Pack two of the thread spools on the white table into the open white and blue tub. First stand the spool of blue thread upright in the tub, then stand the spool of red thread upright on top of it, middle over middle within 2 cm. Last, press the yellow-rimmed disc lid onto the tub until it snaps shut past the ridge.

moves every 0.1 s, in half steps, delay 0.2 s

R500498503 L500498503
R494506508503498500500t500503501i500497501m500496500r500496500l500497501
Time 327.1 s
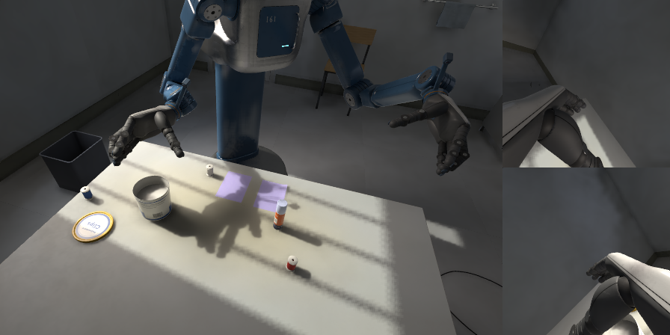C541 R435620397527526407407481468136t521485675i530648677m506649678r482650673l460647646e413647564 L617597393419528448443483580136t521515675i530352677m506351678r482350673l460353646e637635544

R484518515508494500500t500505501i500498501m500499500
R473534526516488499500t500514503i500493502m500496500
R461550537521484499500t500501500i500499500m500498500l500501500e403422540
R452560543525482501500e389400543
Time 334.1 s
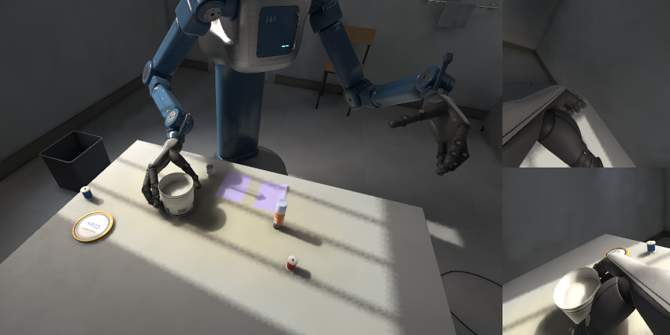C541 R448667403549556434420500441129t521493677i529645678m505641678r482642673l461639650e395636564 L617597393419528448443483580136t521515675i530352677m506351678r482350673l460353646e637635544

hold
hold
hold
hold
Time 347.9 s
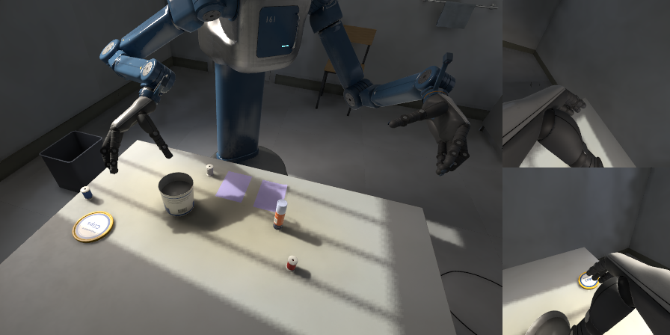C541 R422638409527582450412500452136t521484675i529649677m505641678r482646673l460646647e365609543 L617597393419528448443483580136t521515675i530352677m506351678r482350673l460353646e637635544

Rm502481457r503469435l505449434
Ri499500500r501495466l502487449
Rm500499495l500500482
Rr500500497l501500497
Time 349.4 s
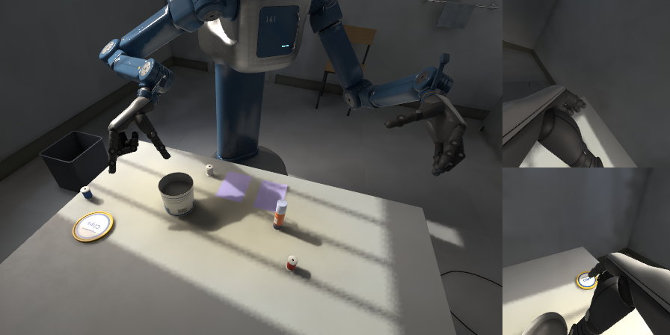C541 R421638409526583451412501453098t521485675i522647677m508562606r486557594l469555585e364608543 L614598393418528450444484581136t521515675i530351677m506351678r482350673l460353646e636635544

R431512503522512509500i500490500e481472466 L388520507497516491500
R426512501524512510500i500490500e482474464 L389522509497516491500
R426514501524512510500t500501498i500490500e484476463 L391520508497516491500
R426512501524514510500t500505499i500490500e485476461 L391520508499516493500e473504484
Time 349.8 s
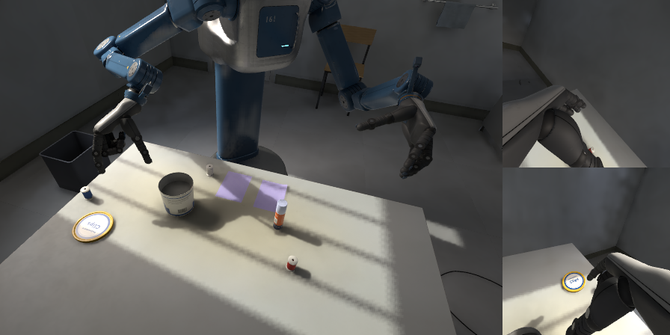C541 R407642409519590461408502461075t522501679i522633678m508562606r486557594l469555585e362604539 L592603394415533458452488587136t521515675i530351677m506351678r482350673l460353646e630638543

R425514503524514510500t500508500i500489500e487476460 L391524508499516493500e500492486
R426514501524514510500t500510500i500489500e487474460 L394524508499516493500e502490484
R426514501524512510500t500511500i500489500e485474459 L397528508499516493500t500499500i500501500m500502500r500502500l500501501e500490480
R426514501524512510500t500511500i500489500e487472457 L394530508499516493500m500501500r500504500l500503501e492492477
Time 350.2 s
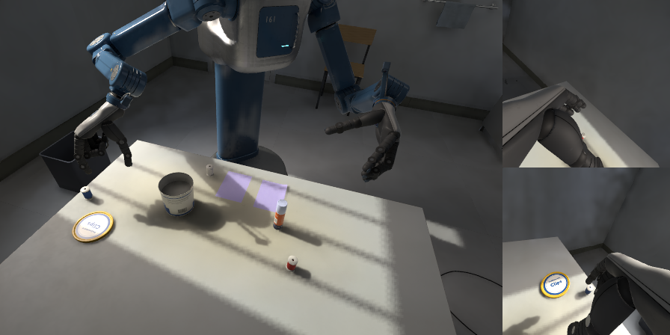C541 R393645410512596474405503468066t522504677i522621678m508562606r486557594l469555585e359599534 L572607396414536465460491591136t521515675i530351677m506351678r482350673l460353646e626640540

R428516503524512510500t500510500i500489500e490474457 L394532508499516493500t500489503i500506502m500505500l500502501e505482473
R439524500520512509500t500510500i500489500e492478460 L395532506499514493500t500498501i500502501m500503500e502480470
R455532499515510507500t499510500i499495500 L398536506497514491500l501502501e508474468
R469536496511506506500t499510500i499496500 L398540506497514491500l500501501e492482466
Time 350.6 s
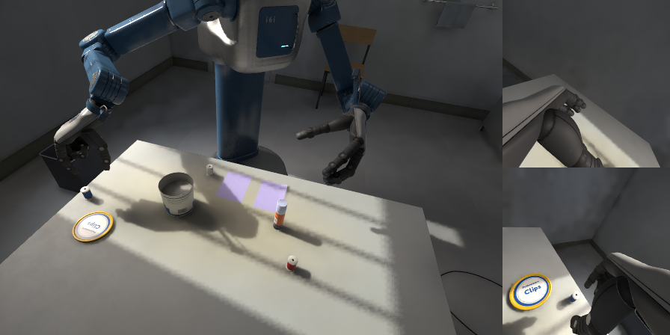C541 R376649411504600491403502478043t522519677i522605678m508561606r486557594l469555585e356595527 L548614397412541476471494596136t521512676i530353677m506353678r482354673l460356647e626638536

R479536495507504504500t500510500 L399542508499514493500e474494467
R490534496t500502499i500494499m500500499r500501499l501501499 L399544508499514493500l500499500
R497530497t501500500i500498500m500501500r500501500l501500500 L398546506499514493500
R500514500t500502500i500499500 L398546506499514493500
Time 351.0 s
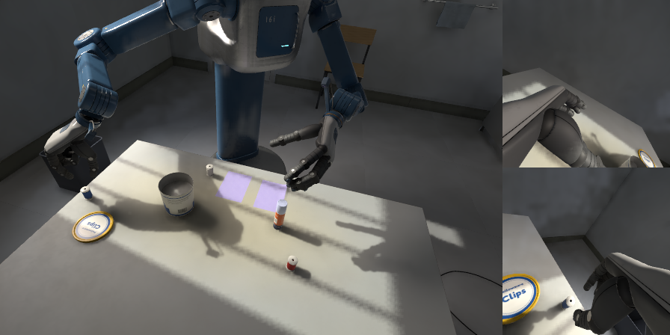C541 R368657410500600500401500483028t521531677i521599678m508561606r486557594l469555585e356592522 L527623399413546484480497598135t521512676i530355678m506355678r482354673l460356648e625635531

R503504503t500503500i500498500l500500499 L399548508499514493500
Rt500507499i500493498m500500496r500500496l500500497 L401548506497512491500
Rt500502500i499500500m500500501r500499500l500501500 L401548506497512491500
R500496503m500500501r500500501l500500501 L398548506499512493500
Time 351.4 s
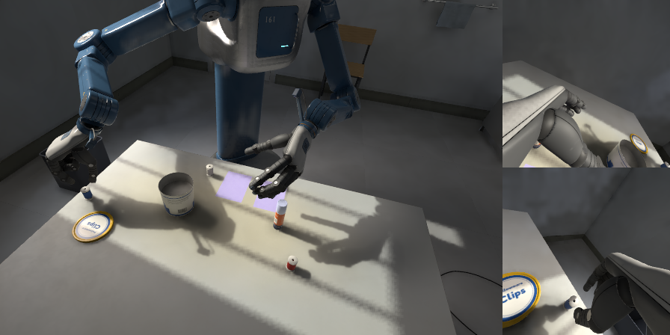C541 R368661410500600501401500483026t521533677i522598678m509562605r486557594l470555585e356593521 L509631400413549492489498599136t521512676i530355678m506355678r482354673l461357648e614636525

L398548506499512493500e454482458
Ri500501500 L404548506497510494500e477462447
L416546505e493452443
L436538503499502499500e493458452
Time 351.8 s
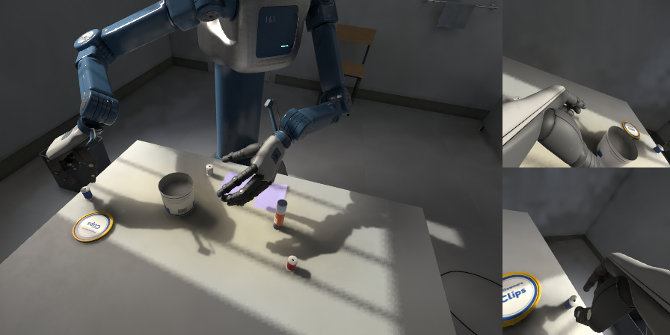C541 R368661410500600500401500483023t521536677i521597678m509562605r486557593l469556585e356593521 L485643401416554501500499600136t521512676i530355678m506355678r482354673l461357648e603635519

L456528503e489472466
L479512501e491484481
L496504501e495494491
Le496496496
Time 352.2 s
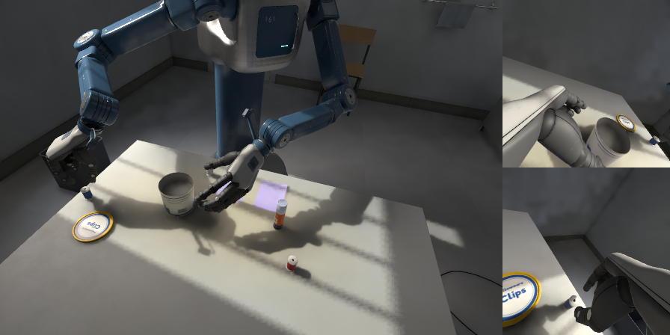C541 R368661410500600500401500483023t521536677i522597678m509562605r486557594l469555585e356593521 L472651402417555503504500600136t521512676i530355678m506355678r482354673l461357648e602627510

hold
hold
hold
hold
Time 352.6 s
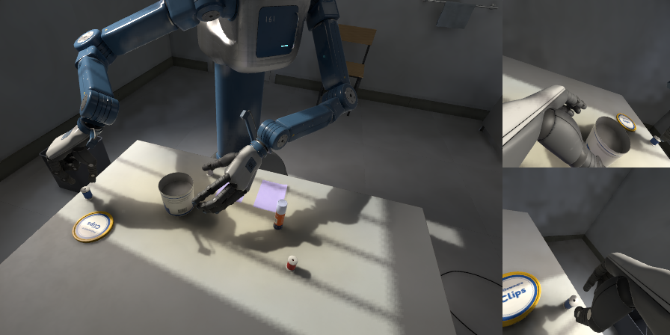C541 R368661410500600500401500483023t521536677i522597678m509562605r486557594l469555585e356593521 L470652402417556503503500600136t521512676i530355678m506355678r482354673l461357648e602627509

hold
hold
L501496504
L501494504
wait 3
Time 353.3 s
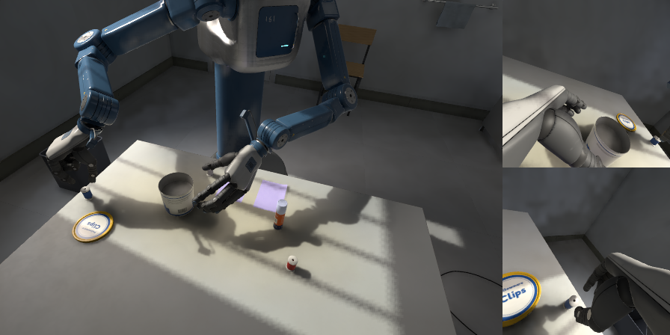C541 R368661410500600500401500483023t521536677i522597678m509562605r486557594l469555585e356593521 L470652402417556502503500600136t521512676i530355678m506355678r482354673l461357648e602627509

R504514496 L487508504e490490487
R507532490 L469520505e484482477
R509542489 L445536506501498499500e471474464
R507538493t500502500i500498500 L432544504e457472461
R504534499t500505500i500495500 L428546505e441486473
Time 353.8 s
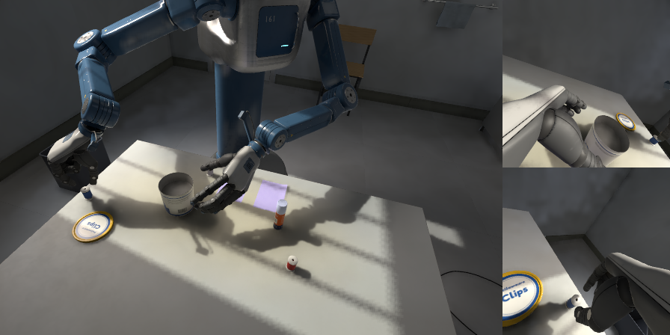C541 R369664409500600500401500483023t521536677i522597678m509562605r486557594l469555585e357594520 L468654403417556503503500600136t521512676i530355678m506355678r482354673l461357648e602625508

R503530503i500495500 L435544504t500498500m500502500r500502500l500502501
R501516504t500504500i500494500 L445536506t500495500i500503500m500505500r500505500l500504502
Rt500504500i500494500 L457528505t500495500m500505500r500505500l500504502
R501496501t500504500i500494500 L476514504t500495500i500503500m500505500r500505500l499505502
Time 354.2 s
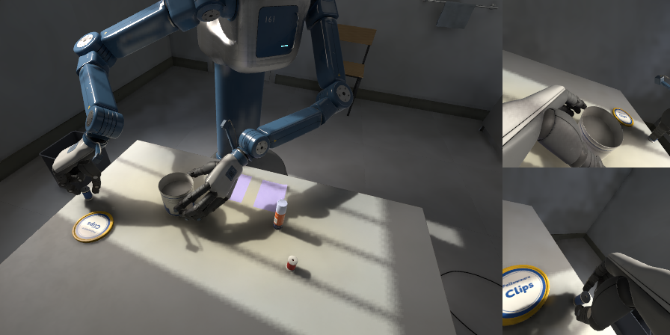C541 R370672407500600501401500483017t521540677i522594678m509562605r486557594l469555585e357595517 L454664403417556503503499600135t521511676i530355678m506355678r482354673l461358649e592623502

Rt500504500i500494500 Lt500495500i500504500m500505500r500505500l499504502
Rt499504500i500494500 Lt500495500i500504500m500505500r500505500l500504502
Rt500504500i501494500 Lt500495500i500503500m500505500r500505500l500504501
Rt500504500i501493500 Lt500495500i500503500m500505500r500505500
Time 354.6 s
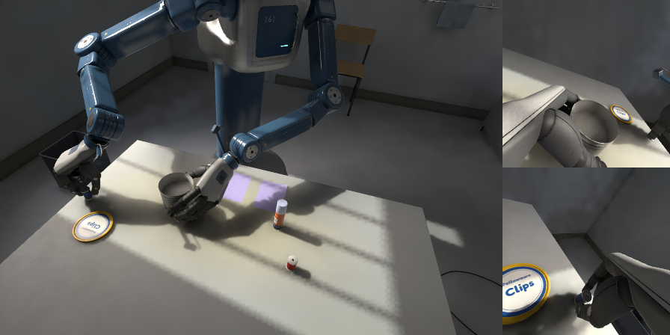C541 R370673407500600500401500483009t522544677i522587679m509562605r486557594l469555585e358596518 L448668403417556502503500600122t522504677i530360678m506362678r482361673l461368653e585625503

Rt500501500i500498499 Lt500495500i500503500m500505500r500505500
Rt500503499i500495498m500500499r500500499l501500499 Lt500495500i500503500m500505500r500505500l500503501
Rt501507498i501493497m500500495r500500496l501501496 Lt500495500i500503500m500505500r500505500l500507501
Lt500495500i500503500m500505500r500505500l500508501
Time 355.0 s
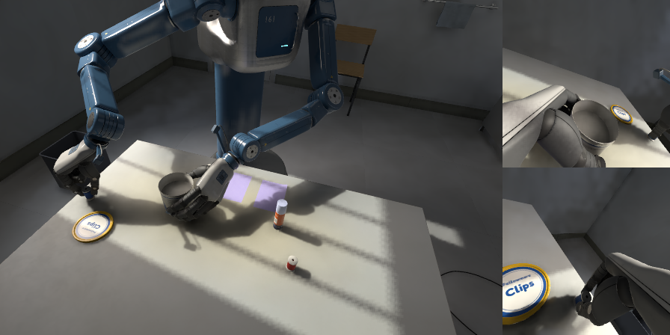C541 R370673407500600500401500483004t521546677i523582679m509562605r486557594l469555585e358596518 L448668403417556502502500600109t522498677i530365678m506369678r482368672l461372654e585625503

Rm500500495r500500496l501501496 Lt499500500i500503500m500505500r500505500
R500496503m500500496r500500496l501501497 Lt500501500i500503500m500505500r500505500l500505500
Rm500500496r500500496l500501497 Li500503500m499500500r500505500l500504500
Rm500500496r500501496l500501497 Li500503500m500499500r500505500l500504500
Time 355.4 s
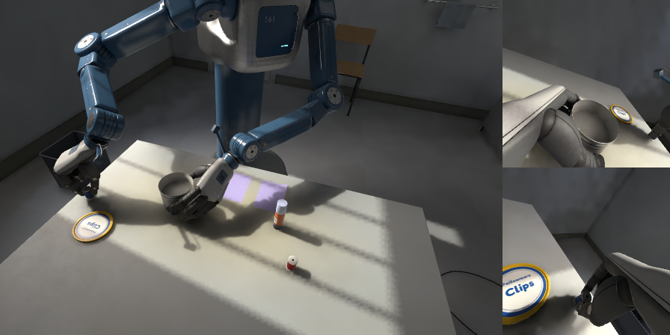C541 R370673407500600500401500483003t521547676i523581678m509562600r486557589l470557581e358596518 L448668403417556502502500600102t521494677i530369678m506374678r482374672l461380655e585625503

R501488501m500500496r500501496l500501497 L501488504i500503500r500505500l500504500
R501472501m500500496l500501497 L501472504i500503500r499500500l500504500
R504450502m500501496r499501497e493488498 L506458503499498499500i500503500l500504500
R508430503499498499500e492484500 L513454505497496497500i500503500l500504500e514490492
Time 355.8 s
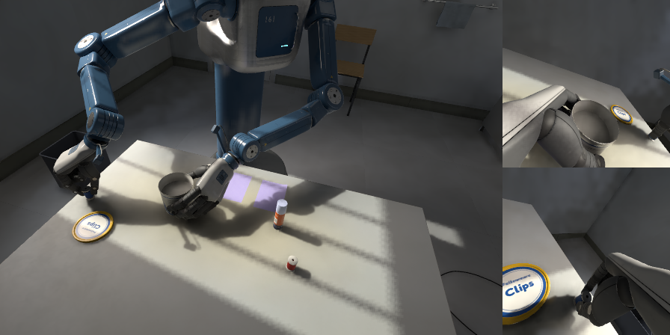C541 R370673407500600500401500483003t521547676i523581678m509563595r486558584l470558576e358596518 L448667403417556502502500600101t522496677i530372678m506374678r482379673l461385655e585625503

R527426502497492497500r499502499e494486500 L524460508497494494500t500498500i500498500r501500500l500501500e521492496
R551436504496488496500e497492500 L535464508496492493500t500487501i500504500m500503500r501501500l500486500e524500505
R579454502496482493500e500498494 L548470510495488491500t501475500i500512500m500506499r501502500e524516519
R599466502495476489500e502502493 L563478508493484487500t502468499i500518500m500508499
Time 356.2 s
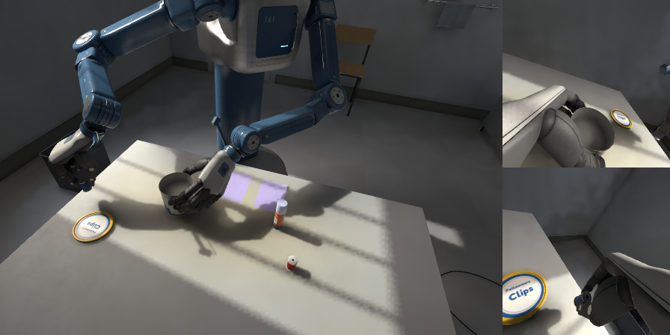C541 R372661407501600499402501481004t521547676i523581678m509564592r485559582l469559575e356593519 L451660403419558499499501600103t521497676i529372678m506373678r482378672l461390655e589625503

R610472500493472487500e503504492 L573480510492480486500t502473498i500518500
R615474501492472486500e503506492 L579478510490478484500t502472498i500522500m500507500r500504500l500502500
R615474501492472486500e505506487 L580474514490478484500t504472498m500508500l500503500
R613474502492472486500e505504482 L579474513490480484500r500504500
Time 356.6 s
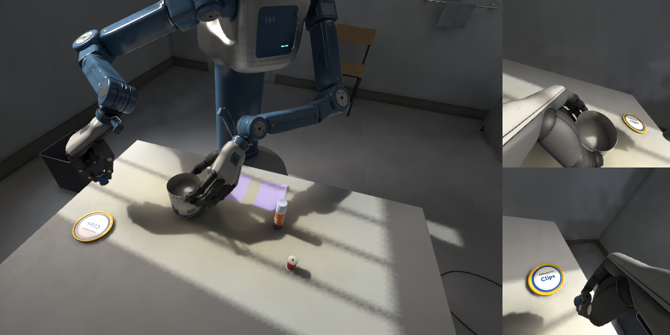C541 R390654407507600495406505467004t521547676i523581678m509564592r485560582l469559575e356593519 L463656404425565488488505599094t520490677i530372678m506378677r483380673l461375655e595630510

R613474500492470486500e505504479 L579478510490480484500r500498500
R615476501493470484500e505504473 L576480510489480483500
R615476501492472483500e506502472 L578480512491478481500
R615476501493472484500e504498466 L578480512491478481500t505471497i499521499m500506499r500501500
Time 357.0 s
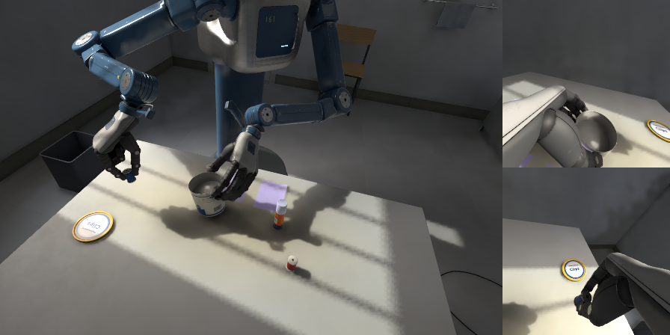C541 R413649406516598492415510449004t521547676i523581678m509564592r485560582l469559575e357594515 L480653405436571472474514596093t519490677i530373678m505379678r483384673l461378655e601634517

R613474500490472484500e507494461 L578478512490478484500
R613474500492472486500 L576480510490478484500
R615474501492472483500 L576480510491478481500
R616474500492470483500e510490449 L576480510491478481500
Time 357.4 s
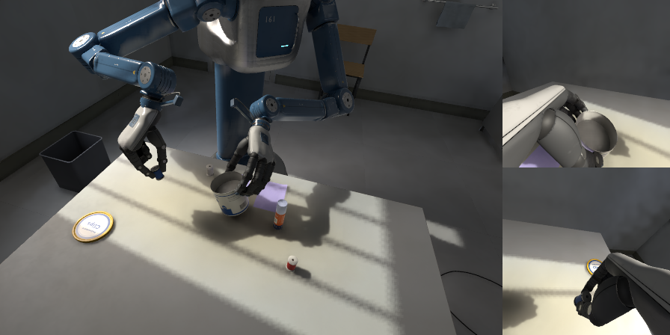C541 R435644406526596491427514433004t521547676i523581678m509564592r485560582l469559575e358593508 L497651406451576458461524589093t520491677i529373678m505379678r483382673l461378655e606637522

R615476498490470484500 L579480510491478481500r500499500
R615474498492470486500 L578482509489478483500e518500510
R613474500493472484500 L578480509491478481500e518498507
R615474501492472483500 L578482509491478481500e517496506
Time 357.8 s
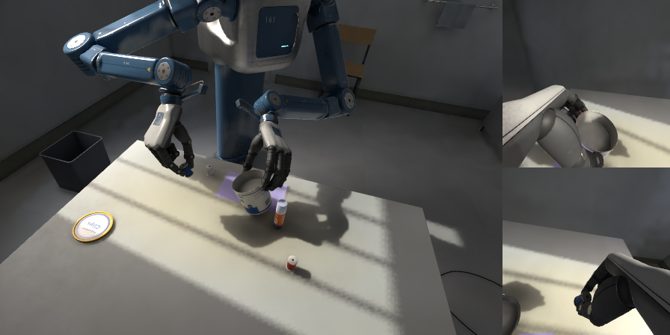C541 R459640405536593492443515419004t521547676i523581678m509564592r485560582l469559575e359590497 L513649407467578447451534580093t521491677i529373678m505379677r483383673l461378655e610639526

R606476501492474486500 L571482507491480481500e513498505
R592478501493476487500e517466440 L559484507490482484500r500501500e510498504
R578480497495480489500 L551486507493484487500e507498502
R575482497493480487500e530548477 L551486507493484487500e508496500
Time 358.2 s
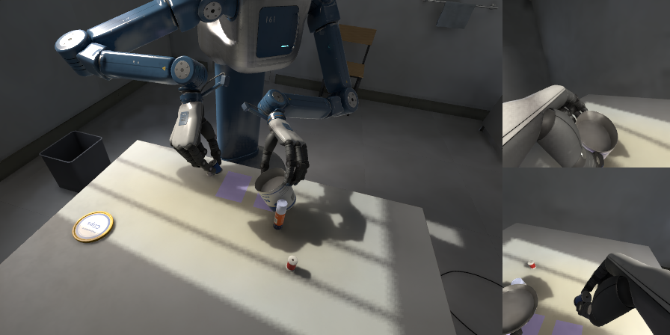C541 R481635405545589495460515410004t521547676i523581678m509564592r485560582l469559575e363584482 L530646408485578439444545570093t521491677i529374678m505380677r483382673l461378655e614639529

R582482499493480487500e550604491 L555486505492484486500e508496500
R592480501493478487500e558606486 L561484506490482484500e510496502
R603478498492476486500 L568484507490480484500t502470498m501504500r500499500e513494502
R610476497492474486500 L575484509491478481500e514494500
